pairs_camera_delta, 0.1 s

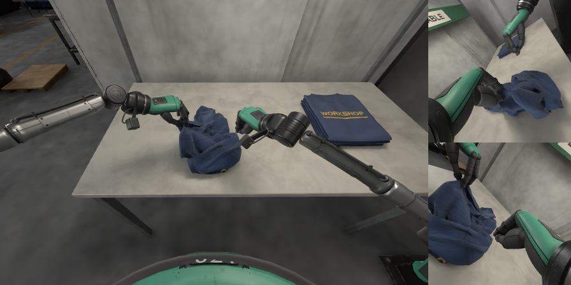R 91 -41 585, -14 38 92, -41 -86 29, 0, tips 14 47 123, 22 52 126, 4 48 125, -12 51 122, -27 53 109. L -109 -65 593, 31 49 81, -85 53 0, 0, tips 15 -41 125, 22 -54 126, 5 -51 127, -12 -47 122, -28 -49 109. Base. Head 0 48. Camera 596, 0 -64 -77

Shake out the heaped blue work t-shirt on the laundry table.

R: position x=+18 y=-19 z=-16 rotation rx=+0.5 ry=+3.2 rz=+3.8 thumb thumb_x=+1 thumb_y=+0 thumb_z=-1 index index_x=+0 index_y=-3 index_z=-1 middle middle_x=-1 middle_y=+2 middle_z=+0 ring ring_x=+0 ring_y=+0 ring_z=+0 little little_x=+0 little_y=+0 little_z=+0 | L: position x=-11 y=-6 z=-14 rotation rx=+0.0 ry=-5.4 rz=-6.5 grip=+1 thumb thumb_x=+5 thumb_y=-40 thumb_z=-22 index index_x=-3 index_y=+23 index_z=-11 middle middle_x=+0 middle_y=+15 middle_z=-8 ring ring_x=+0 ring_y=-1 ring_z=+0 little little_x=+0 little_y=-1 little_z=+0 | base forward=+0 left=+0 turn_left=+0.0
